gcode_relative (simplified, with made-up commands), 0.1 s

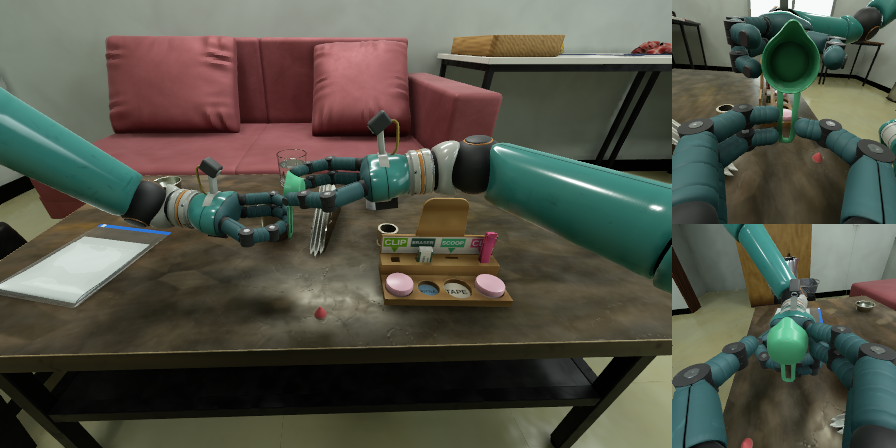R 518 158 172, -20 97 -15, 98 20 -3, 52, tips 0 -35 145, 12 34 146, -12 34 146. L 518 177 114, 11 -99 -6, -99 -11 4, 13, tips 0 18 130, 12 -12 132, -12 -12 131. Base. Head 14 32. Camera 172 21 340, 83 20 -52, 24 -97 0

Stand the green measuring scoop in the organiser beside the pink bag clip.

T1 G91 G1 X0.0 Y0.0 Z0.0 A0.0 B0.0 C0.0 S43.7
T1 M100 (thumb) 0.0 2.2 0.1
T1 M100 (index) 0.0 -2.9 0.4
T1 M100 (middle) 0.0 -2.9 0.4
T2 G91 G1 X0.0 Y0.0 Z0.0 A0.0 B0.0 C0.0 S0.0
